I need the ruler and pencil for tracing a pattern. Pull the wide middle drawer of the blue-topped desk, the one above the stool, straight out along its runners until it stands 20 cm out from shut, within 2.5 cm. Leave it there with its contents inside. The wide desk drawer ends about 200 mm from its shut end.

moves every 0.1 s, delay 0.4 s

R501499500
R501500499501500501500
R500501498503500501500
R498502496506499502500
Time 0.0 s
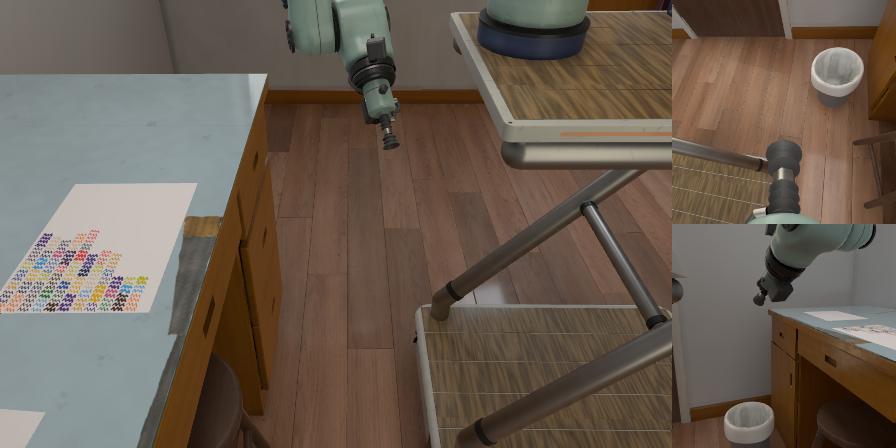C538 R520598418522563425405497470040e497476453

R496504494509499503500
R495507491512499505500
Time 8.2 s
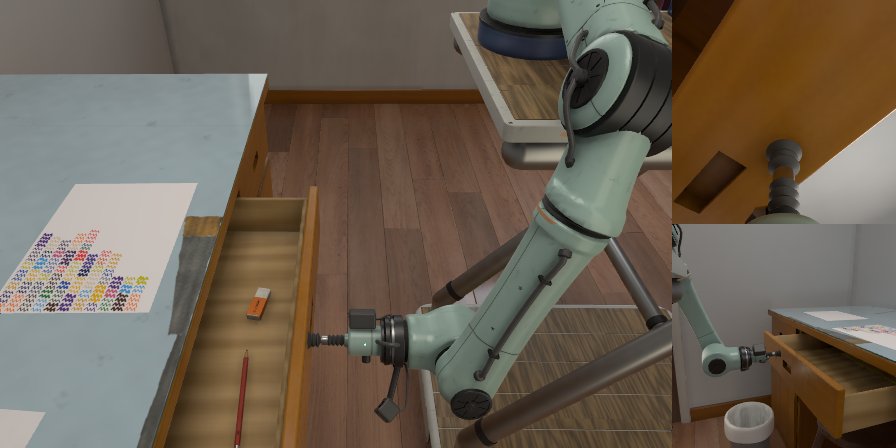C538 R493645368400500501499443418000e573559373

hold
hold
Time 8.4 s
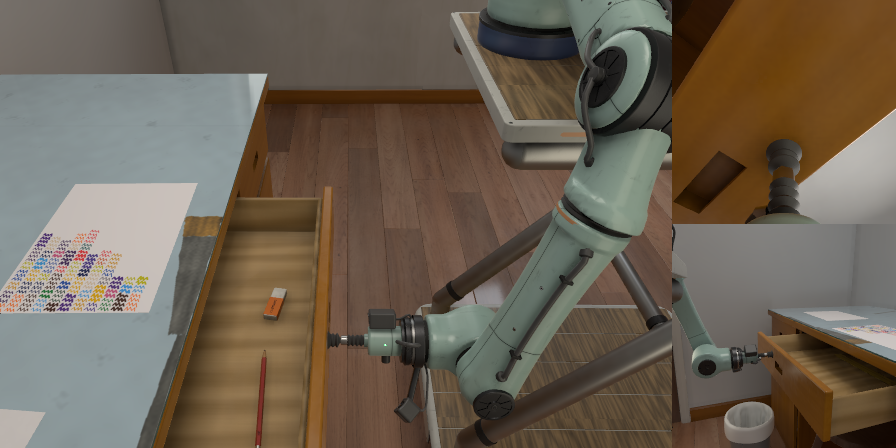C538 R499645368400500501499443418000e577558372

R506500500
hold
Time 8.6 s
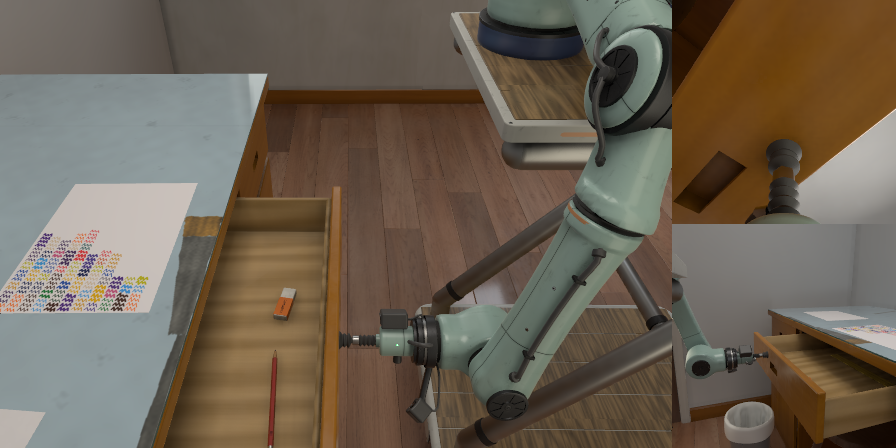C538 R503645368400500501499443418000e579557372

R506500500500500500530
hold
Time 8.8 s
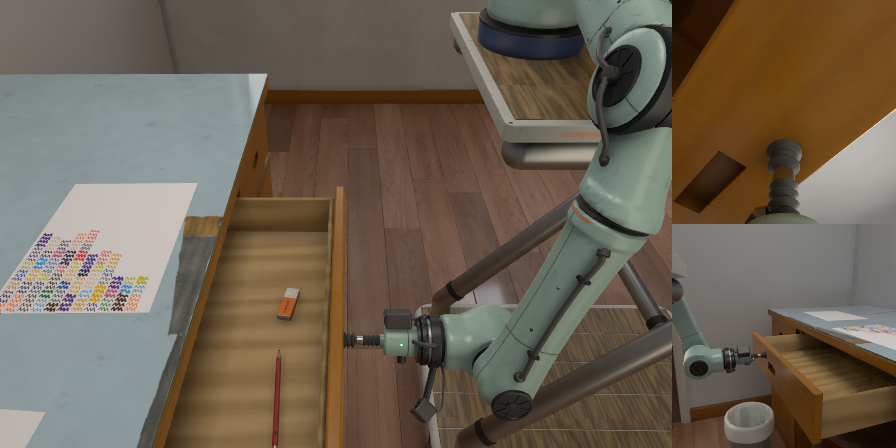C538 R503645368400500501499443418000e579557372

hold
hold
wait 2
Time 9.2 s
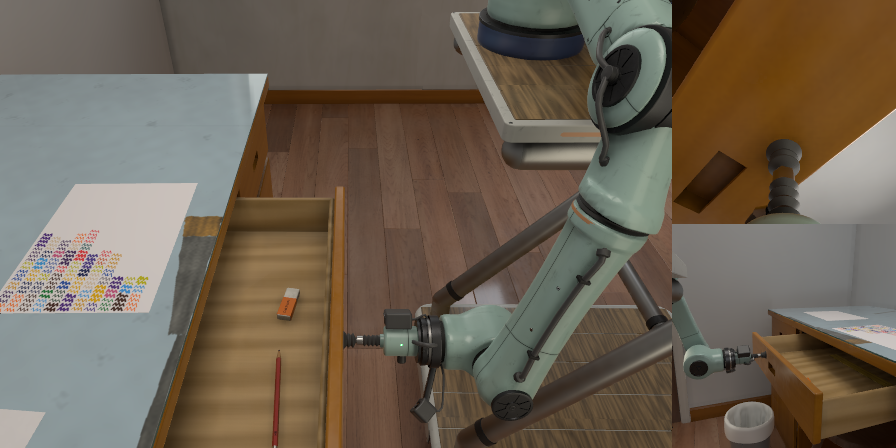C538 R503645368400500501499443418000e579557372

R501499501
R504499501
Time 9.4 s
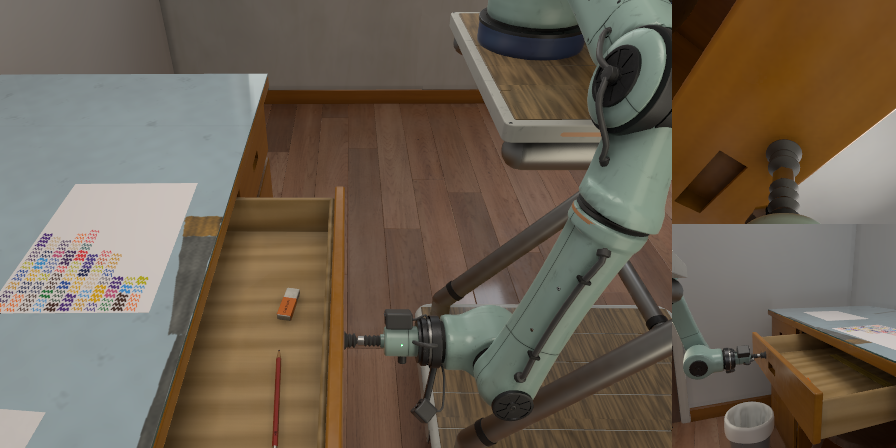C538 R504645368400500501499443418040e580557372

R507499500
R514498500
